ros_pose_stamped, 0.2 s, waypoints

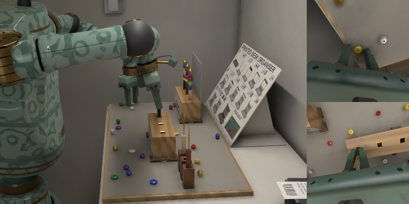R 460 90 939, 25 0 -97, 1 -100 0, 10. L 378 432 830, 1 0 -100, -64 -77 -1, 36. Camera 348 -1192 1412, 7 94 -34, 100 -8 -1
right_pose: {position: {x: 0.4601, y: 0.0896, z: 0.9394}, orientation: {x: -0.992, y: -0.005, z: -0.127, w: 0.002}}
right_gripper: {position: 0.0097}
left_pose: {position: {x: 0.3782, y: 0.4317, z: 0.8301}, orientation: {x: -0.941, y: 0.339, z: -0.003, w: 0.002}}
left_gripper: {position: 0.0360}

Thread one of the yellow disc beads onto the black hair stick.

right_pose: {position: {x: 0.4593, y: 0.0893, z: 0.9359}, orientation: {x: -0.992, y: -0.005, z: -0.127, w: 0.002}}
right_gripper: {position: 0.0003}
left_pose: {position: {x: 0.3769, y: 0.4311, z: 0.8282}, orientation: {x: -0.941, y: 0.339, z: -0.004, w: 0.003}}
